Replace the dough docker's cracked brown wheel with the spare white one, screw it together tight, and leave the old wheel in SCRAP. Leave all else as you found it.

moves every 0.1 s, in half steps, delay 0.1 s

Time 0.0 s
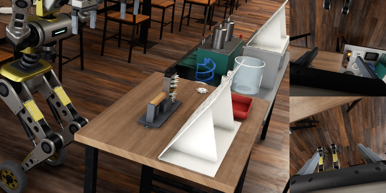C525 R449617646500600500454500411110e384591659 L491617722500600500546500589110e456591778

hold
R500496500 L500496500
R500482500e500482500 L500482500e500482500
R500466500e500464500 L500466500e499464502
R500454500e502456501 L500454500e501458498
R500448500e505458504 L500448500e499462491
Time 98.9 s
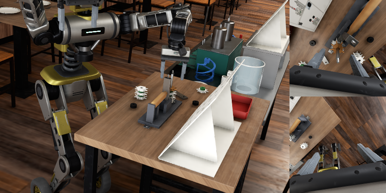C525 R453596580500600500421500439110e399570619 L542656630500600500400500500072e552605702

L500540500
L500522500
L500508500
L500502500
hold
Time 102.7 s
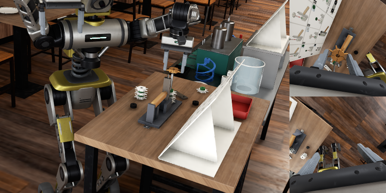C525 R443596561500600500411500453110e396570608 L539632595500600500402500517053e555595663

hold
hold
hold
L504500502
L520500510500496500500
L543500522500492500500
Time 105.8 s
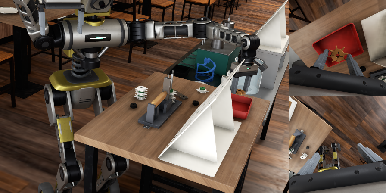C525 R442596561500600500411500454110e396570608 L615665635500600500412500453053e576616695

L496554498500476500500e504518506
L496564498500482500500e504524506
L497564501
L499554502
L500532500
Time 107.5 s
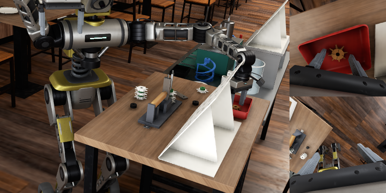C525 R442596561500600500411500454110e396570608 L614680635500600500422500438066e577620696

L500444500
L500462500
L500480500
hold
hold
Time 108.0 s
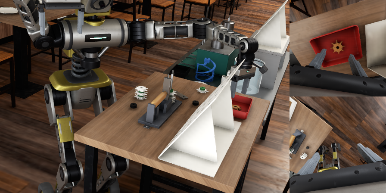C525 R442596561500600500411500454110e396570608 L614667635500600500422500438066e576616696

hold
B495500505
B483500519
L500498504 B468499537
R501496507 L501498507498498499500 B457498548
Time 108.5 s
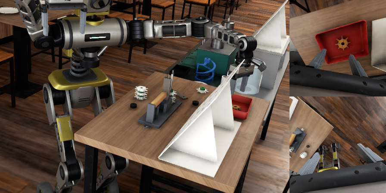C525 R445597564500600500413500450110e397570610 L614668645500600501424500435066e575616702

L500498504 B456498549
B465499540
B481499522
hold
R499504493 L500502494
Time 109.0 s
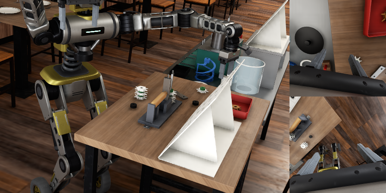C525 R453596582500600500421500439110e399570619 L609667685500600499435500424066e561616738

hold
hold
hold
hold
L481494494500514500506
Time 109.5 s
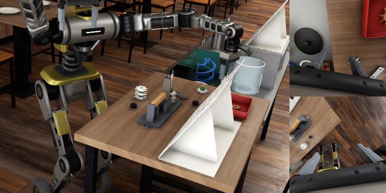C525 R453596580500600500421500439110e399570619 L610668683500600500434500425066e561616737

L458486487500530500500
L431476479500548500500
L409472473500564500500
L409482473500570500500
L425500477500568500500
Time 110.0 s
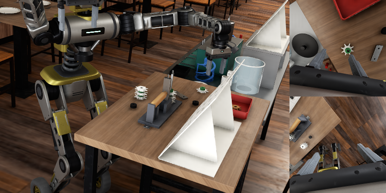C525 R453596580500600500421500439110e399570619 L593662678501600500409500458072e561615742

L453528487501554503500
L479546493501538503500
L494536498499520502500
L498516499
L500504500
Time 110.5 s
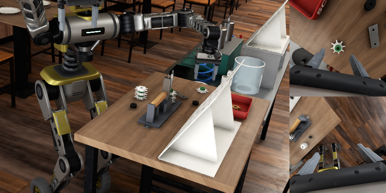C525 R453596580500600500421500439110e399570619 L584669675500600500400500494072e561618744

hold
hold
hold
L500514500
L500532500
L500548500e501504498
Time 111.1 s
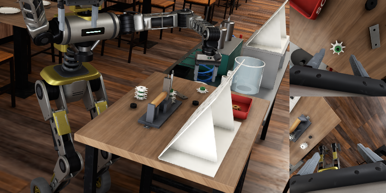C525 R453596580500600500421500439110e399570619 L584672675500600500400500494072e561618744

L500554500e502506496
L500546500e502514501
L500536500
L500520500
L500508500
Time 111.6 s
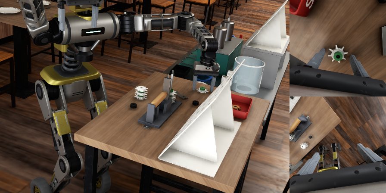C525 R453596580500600500421500439110e399570619 L584684675500600500400500494072e561621744

hold
hold
hold
L500500500500500500478
hold
hold
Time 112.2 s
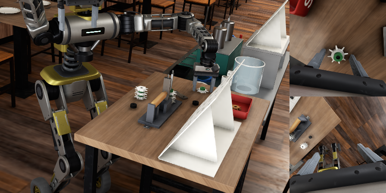C525 R453596580500600500421500439110e399570619 L584684675500600500400500494055e561621744

hold
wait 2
L500474500
L497446497500502500500
L487414486
L472394473502502501500
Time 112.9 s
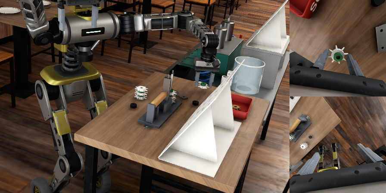C525 R453596580500600500421500439110e399570619 L584676675500600500400500494053e561620744

L454396455502502501500e496456464
L439410440500502500500e494452448
L428424429500504500500e491456438
L421434424e487458427
L419438420500502500500
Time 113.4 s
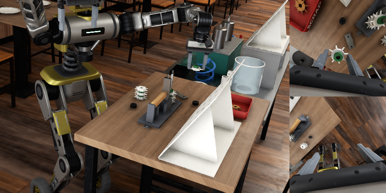C525 R453596580500600500421500439110e399570619 L568651660500600500400500497053e560609732

L419438420500502500500
L420438421
L425446425500502500500
L442482443500504500500
L462516462
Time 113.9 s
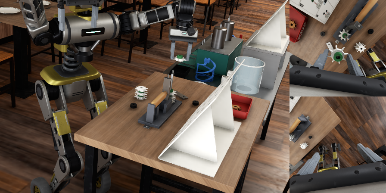C525 R453596580500600500421500439110e399570619 L547635638500600500400500499053e552598710

L484524482
L496512494
L500504500
hold
hold
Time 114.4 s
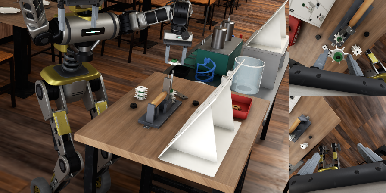C525 R453596580500600500421500439110e399570619 L543639635500600500400500500053e550599705

hold
L498504490
L497508481
L496510479
L496510483
L498508490
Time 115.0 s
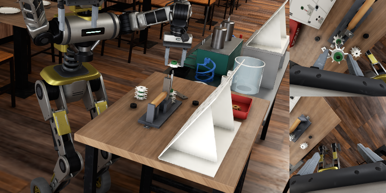C525 R453596580500600500421500439110e399570619 L543641632500600500400500500053e549599702

L498510495
L499520497
L500528500
L502532501e506506507
L500530500
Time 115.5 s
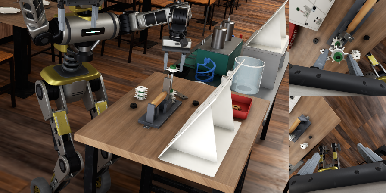C525 R453596580500600500421500439110e399570619 L542645630500600500400500500053e550601701

L500518500
L500508500
L500502500
hold
hold
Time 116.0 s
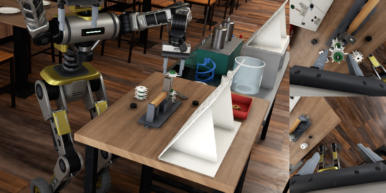C525 R453596580500600500421500439110e399570619 L542650630500600500400500500053e550602702

L500520500
L500540500
L500552500
L500554500
L499548502
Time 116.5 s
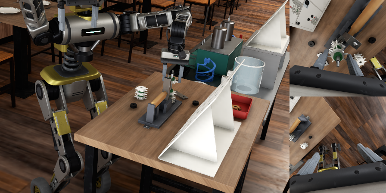C525 R453596580500600500421500439110e399570619 L542659630500600500400500500053e552605702

L500538500
L500524500
hold
L500502500
hold
hold
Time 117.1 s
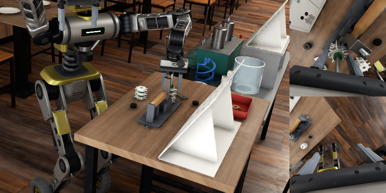C525 R453596580500600500421500439110e399570619 L542666630500600500400500500053e553609702

L500502500500500500513
hold
hold
L500500500
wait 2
L500476500
L500448500
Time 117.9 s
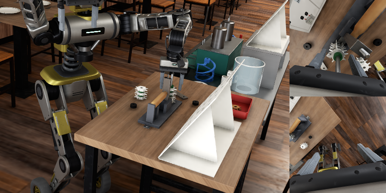C525 R453596580500600500421500439110e399570619 L542666630500600500400500500066e553609702

L500414500
L497392501
L488392503500504500500
L474410511500506500506e480456502
L442452525500508500500e489466515
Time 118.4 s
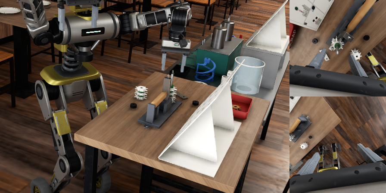C525 R453596580500600500421500439110e399570619 L541643631500600500400500501066e549600702

L410496538500508500500
L398530542500508500500
L402552541502510501500
L426584532502510501500
L455606520499510502500
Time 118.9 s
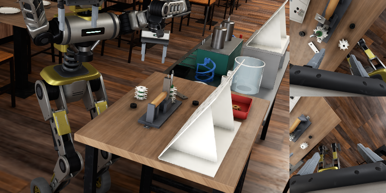C525 R453596580500600500421500439110e399570619 L519642640501600500400501509072e549596705

L479602509499508502500
L493582501501506503500e510530491
L498548499
L499520502
hold
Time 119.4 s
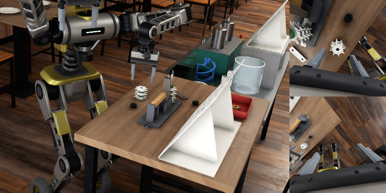C525 R453596580500600500421500439110e399570619 L513665643500600500401499515072e552604703

hold
hold
hold
L501518498
L502540496
L501562498
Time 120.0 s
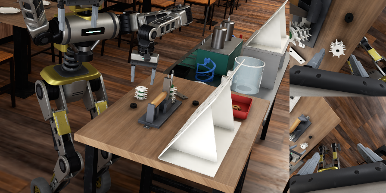C525 R453596580500600500421500439110e399570619 L513668643499600500401499515072e552605703

L500570500
L500562500
L500546500
L500526500
L500510500
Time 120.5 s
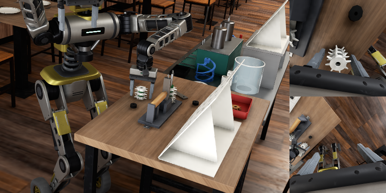C525 R453596580500600500421500439110e399570619 L513684642499600500401499515072e553613700

hold
hold
hold
L497500501
hold
hold
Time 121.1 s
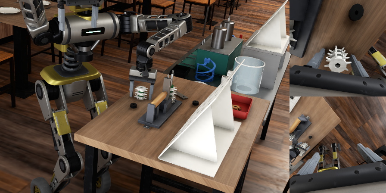C525 R453596580500600500421500439110e399570619 L513685643499600500401499515072e553613700

L500500500500500500460
L500500500500500500460
L500500500500500500476
hold
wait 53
L500474500
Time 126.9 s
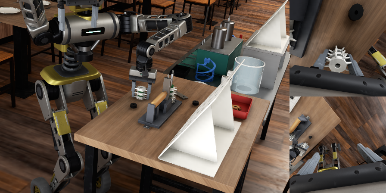C525 R453596580500600500421500439110e399570619 L513685643499600500401499515053e553613700

L500446500500498500500
L500412500500496500500e492454514
L502388501500494500500
L505376498500492500500
L513376495501492498500
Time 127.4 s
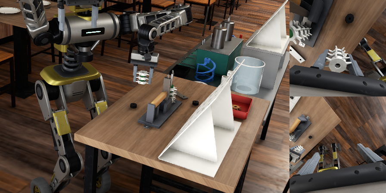C525 R453596580500600500421500439110e399570619 L513663643499600500401499512053e552605703

L537386485501492498500
L563402474500492500500
L586424467500492500500
L593448463500492500500
L576490469501492498500e495500487
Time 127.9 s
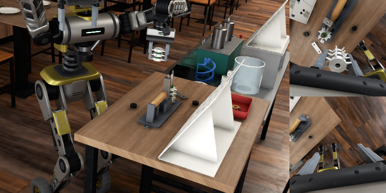C525 R453596580500600500421500439110e399570619 L528636636499600500400499504053e549596705

L551524478501494498500
L524528489
L508516497498498499500
hold
hold
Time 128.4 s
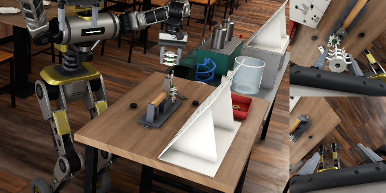C525 R453596580500600500421500439110e399570619 L538639632500600500400500500053e549598703

hold
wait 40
L510504496
L519508491
L520510489
L515510491
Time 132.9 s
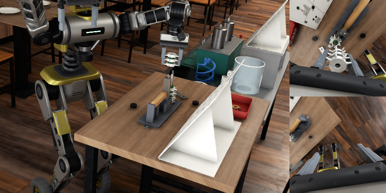C525 R453596580500600500421500439110e399570619 L540640632499600500400499500053e549598702

L509510495
L506512496
L503520497
L500528500
L499530502
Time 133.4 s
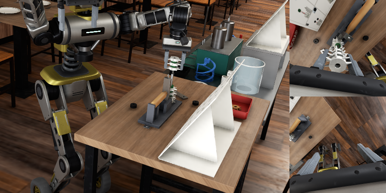C525 R453596580500600500421500439110e399570619 L542644630500600499400500500053e549600701

L500528500
L500520500
L500510500
hold
hold
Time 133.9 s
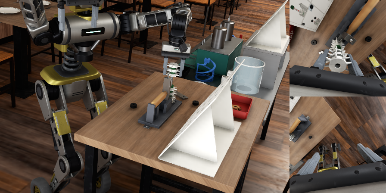C525 R453596580500600500421500439110e399570619 L542650630500600500400500500053e551603702

hold
L500500500
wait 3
L500512500
L500528500
L500538500
L500538500
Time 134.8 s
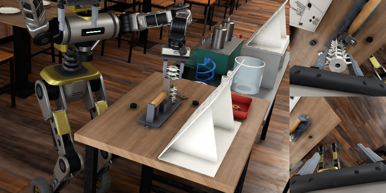C525 R453596580500600500421500439110e399570619 L542654630500600500400500500053e551604702

L500534500
L500524500
L500514500
L500506500
L500502500
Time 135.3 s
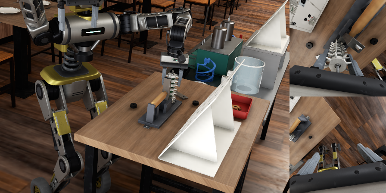C525 R453596580500600500421500439110e399570619 L542661630500600500400500500053e553608702

hold
hold
hold
hold
L501502498
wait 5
L500502500500500500513
hold
hold
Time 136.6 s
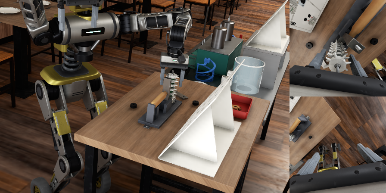C525 R453596580500600500421500439110e399570619 L542661630500600500400500500066e553608701

hold
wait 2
L500478500
L500450500
L500418500
L501400503500498500500e479452498
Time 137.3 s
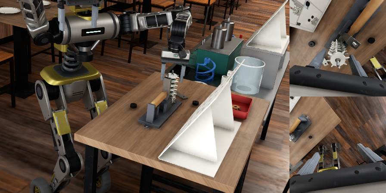C525 R453596580500600500421500439110e399570619 L542654630500600500400500500066e552606702

L508410516500486500500
L518438536500472500480
L535482562500466500500
L547520585502464501500
L549550590502460501500
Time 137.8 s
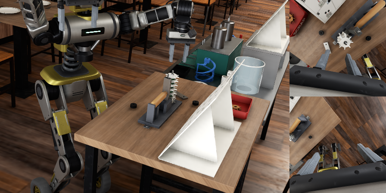C525 R453596580500600500421500439110e399570619 L548639640500600499402500479046e551598709

L542570581500458500500
L528592557500458500500
L517604533502462501500e515536537
L507596514502470501500
L501576503500480500500
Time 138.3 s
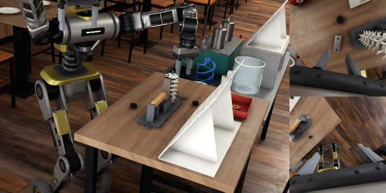C525 R453596580500600500421500439110e399570619 L556662656499600500417500444046e559607728

L498544499
L500516500
L500504500
hold
hold
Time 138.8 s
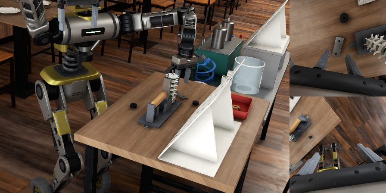C525 R453596580500600500421500439110e399570619 L556670656500600500420499439046e560611729

hold
L500512500
L502530501
L502548501
L500556500
L500548500
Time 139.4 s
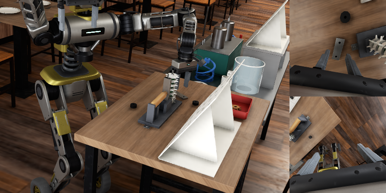C525 R453596580500600500421500439110e399570619 L556676657500600500420500439046e561614728

L500534500
L500518500
L500508500
hold
hold
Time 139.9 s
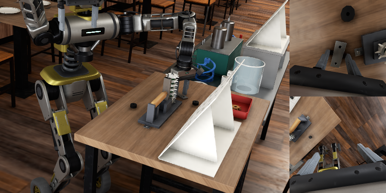C525 R453596580500600500421500439110e399570619 L556684656500600500420499439046e561617728

L500500500500500500468
hold
hold
hold
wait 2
L500478500500504500500
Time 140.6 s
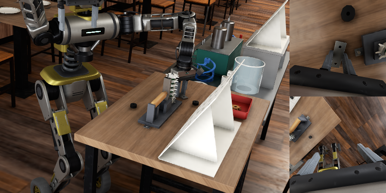C525 R453596580500600500421500439110e399570619 L556684657500600500420500439027e561617728

L500452500500510500500
L498422499500522500500e494468504
L500400500500534500500e490458502
L500386500500542500500
L499384497500544500500
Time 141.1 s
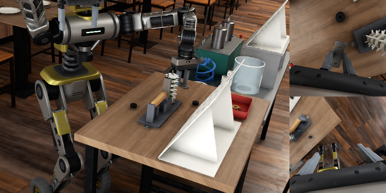C525 R453596580500600500421500439110e399570619 L556668657500600499412499453027e560611729

L488386486501546498500
L475394472503550499500
L456414449502552501500
L443438430500550500500
L436462421500546500500e465470418
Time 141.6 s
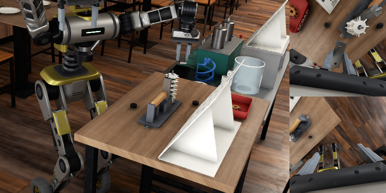C525 R453596580500600500421500439110e399570619 L551639650499600500400499498027e556600720

L437482423500542500500
L453512446498536499500
L474534469498530499500
L490530487497520501500
L497514497
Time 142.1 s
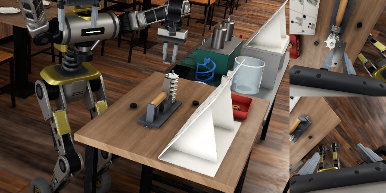C525 R453596580500600500421500439110e399570619 L537637634500600500406500535027e549597703

hold
hold
L507504483
L511506468
L510508465
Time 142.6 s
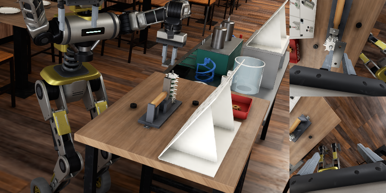C525 R453596580500600500421500439110e399570619 L537639632499600499408500538027e549599702

L508508471
L507506479
L505506483
L503508488
L503508493
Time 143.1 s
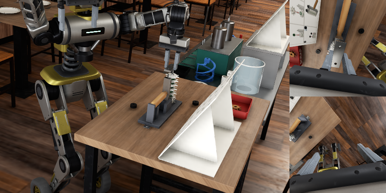C525 R453596580500600500421500439110e399570619 L539641625499600500407500538027e546600695

L502514496
L500522500
L500526500
L500524500
L500516500
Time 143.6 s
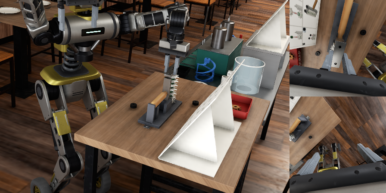C525 R453596580500600500421500439110e399570619 L540646624500600499408500538027e547602695

hold
L500502500
hold
hold
L500502500500502500519
hold
